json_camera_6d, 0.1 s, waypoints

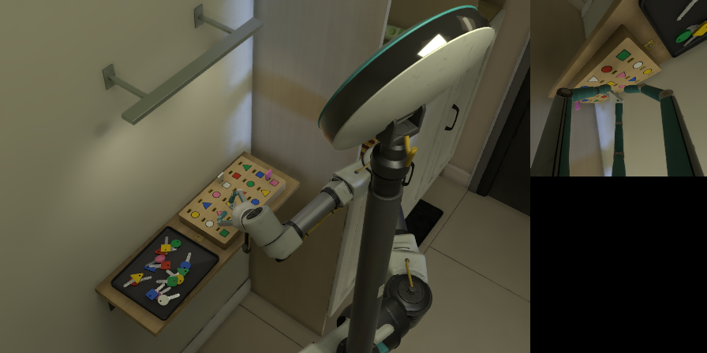R -98 97 1811, -31 -7 95, -79 -53 -30, 31, tips 0 -24 200, 16 10 199, -20 13 200. Base. Camera 1514, 3 -67 -74
{"arm": {"position": [-0.098, 0.097, 1.811], "rotation": [-0.523, 0.845, -0.110, -0.792, -0.529, -0.303], "gripper": 0.031, "thumb": [0.000, -0.024, 0.200], "index": [0.016, 0.010, 0.199], "middle": [-0.020, 0.013, 0.200]}, "base": [0.000, 0.000, 0.000]}

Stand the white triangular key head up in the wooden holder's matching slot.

{"arm": {"position": [-0.088, 0.059, 1.839], "rotation": [-0.883, 0.288, -0.371, -0.182, -0.938, -0.295], "gripper": 0.028, "thumb": [0.000, -0.021, 0.200], "index": [0.016, 0.010, 0.199], "middle": [-0.019, 0.010, 0.200]}, "base": [0.000, 0.000, 0.000]}
